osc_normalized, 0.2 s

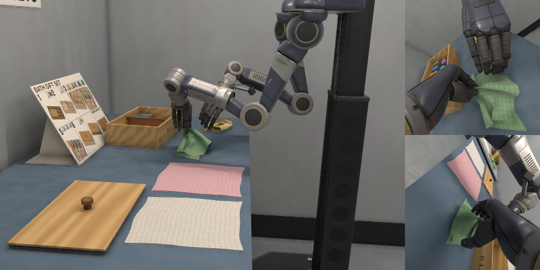R 376 -33 99, 38 0 -93, 11 99 5, 76, tips 15 1 125, 21 92 125, 4 92 125, -12 92 121, -27 93 108. L 464 15 84, -5 -5 -100, -1 100 -5, 0, tips 15 -40 124, 22 -51 126, 4 -52 125, -12 -47 122, -28 -49 109. Base. Camera 262 1563 475, 9 -96 -26, -100 -10 2

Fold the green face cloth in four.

[0.016, 0.205, -0.015, -0.004, -0.087, -0.038, -0.58, 0.000, 0.000, 0.000, 0.000, 0.000, 0.000, 0.000, 0.000, 0.000, 0.000, 0.000, 0.000, 0.000, 0.000, 0.000, -0.001, 0.002, 0.001, 0.000, 0.000, 0.000, 1.00, 0.000, 0.000, 0.000, 0.000, 0.000, 0.000, 0.000, 0.000, 0.000, 0.000, 0.000, 0.000, 0.000, 0.000, 0.000, 0.000, 0.000, 0.000]
